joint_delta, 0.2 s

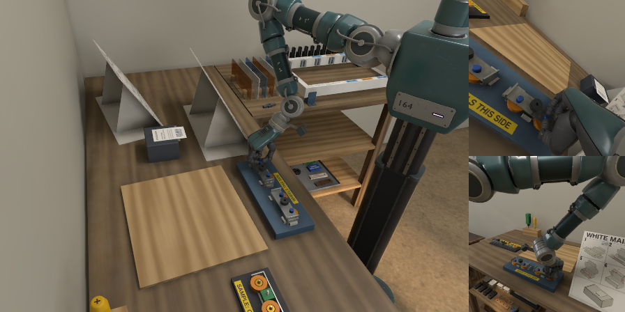R joints 23 101 -100 137 -25 -56 133, 201 -372 43, 0 0 -100, 87 -49 0, 0, tips 19 35 106, 18 57 108, 6 43 68, -10 40 60, -21 39 54. Torso joints 811. Base. Camera 968 119 754, -63 -49 -60, -64 77 4

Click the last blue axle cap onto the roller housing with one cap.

R498485495484495500507499t502524483i506475480m500500497r500501497l500501498 B500500500
